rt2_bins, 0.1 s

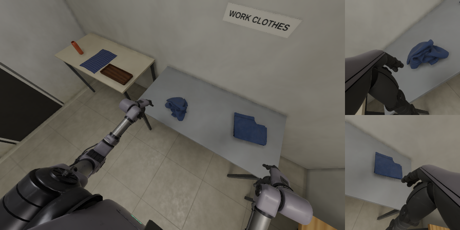R 438 -360 402, 0 0 -100, 97 -26 0, 96, tips 15 -12 123, 26 105 124, 5 106 125, -16 106 122, -40 102 103. L 478 421 296, 0 0 -100, -100 0 0, 96, tips 15 12 123, 26 -105 124, 5 -106 125, -16 -106 122, -40 -102 103. Base. Head 31 63. Camera 213 33 1065, 39 23 -89, 52 -85 0

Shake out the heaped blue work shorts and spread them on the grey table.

0 128 128 128 128 128 128 0 128 128 128 128 128 128 128 128 128 128 128 128 128 128 128 128 128 128 128 128 128 0 128 128 128 128 128 128 128 128 128 128 128 128 128 128 128 144 128 128 128 128
